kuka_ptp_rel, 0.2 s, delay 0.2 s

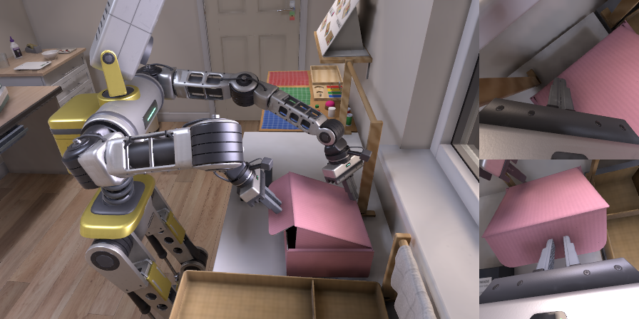R joints 108 17 -129 124 -136 69 124, 434 -68 170, 64 0 -77, 0 -100 0, 19. L joints 88 -2 -118 35 110 -48 -18, 661 11 139, 36 -21 -91, -77 -62 -16, 0. Torso joints 433. Base. Camera 418 -803 810, -9 83 -55, 100 6 -6

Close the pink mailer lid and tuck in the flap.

L: PTP_REL {A1 -0.08, A2 -0.10, A3 0.04, A4 -0.22, A5 0.03, A6 -0.04, A7 -0.11}
L: GRIP(4.6)
